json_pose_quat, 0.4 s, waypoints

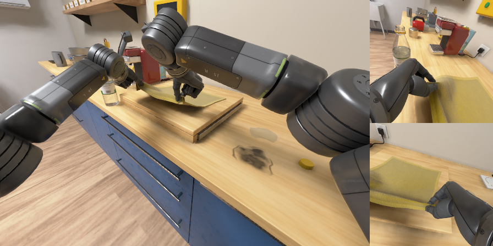R 679 -24 121, 33 22 -92, 58 -81 1, 0, tips 17 39 125, 16 54 126, 6 45 63, -10 42 56, -22 41 51. L 854 151 121, 56 -52 -64, -69 -73 -1, 0, tips 16 -36 125, 17 -51 126, 6 -45 63, -10 -42 56, -22 -42 51. Head -4 16. Camera 233 -5 296, 85 -7 -53, -7 -100 2
{"right": {"position": [0.679, -0.024, 0.121], "rotation": [0.057, -0.933, -0.299, -0.192], "gripper": 0.000, "thumb": [0.017, 0.039, 0.125], "index": [0.016, 0.054, 0.126], "middle": [0.006, 0.045, 0.063], "ring": [-0.010, 0.042, 0.056], "little": [-0.022, 0.041, 0.051]}, "left": {"position": [0.854, 0.151, 0.121], "rotation": [0.151, 0.841, -0.339, 0.394], "gripper": 0.000, "thumb": [0.016, -0.036, 0.125], "index": [0.017, -0.051, 0.126], "middle": [0.006, -0.045, 0.063], "ring": [-0.010, -0.042, 0.056], "little": [-0.022, -0.042, 0.051]}, "head": [-0.068, 0.279]}

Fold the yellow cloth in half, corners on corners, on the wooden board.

{"right": {"position": [0.649, -0.014, 0.205], "rotation": [0.053, -0.921, -0.318, -0.218], "thumb": [0.023, 0.084, 0.097], "index": [0.027, 0.007, 0.094], "ring": [-0.010, 0.043, 0.056], "little": [-0.022, 0.042, 0.051]}, "left": {"position": [0.826, 0.159, 0.203], "rotation": [0.153, 0.822, -0.349, 0.424], "thumb": [0.022, -0.082, 0.098], "index": [0.027, -0.008, 0.094], "middle": [0.006, -0.044, 0.063], "ring": [-0.010, -0.043, 0.056], "little": [-0.021, -0.042, 0.051]}}
